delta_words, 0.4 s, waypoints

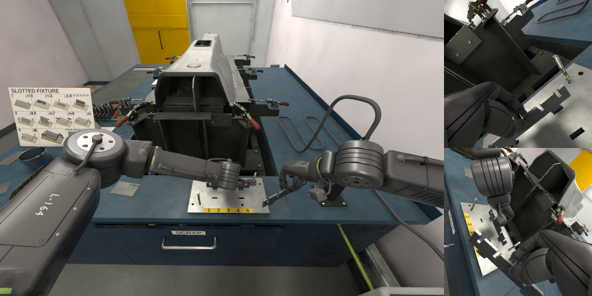R 184 393 288, 0 100 0, -50 0 86, 0, tips 13 33 105, 21 45 106, 6 45 105, -8 36 47, -18 35 43. L 23 520 409, 0 100 7, 2 7 -100, 0, tips 12 -33 104, 20 -45 105, 6 -45 105, -8 -36 47, -18 -35 43. Base. Head 0 40. Camera 1331, 0 65 76, 100 0 0

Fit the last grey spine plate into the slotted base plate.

R up 1 tipaway 0t502515494i498493497m499491495r500499501l500500500 L down 12 away 1 tipaway 1t501486495i499505498m499508495r500500500l500500500 B500500500 E501500
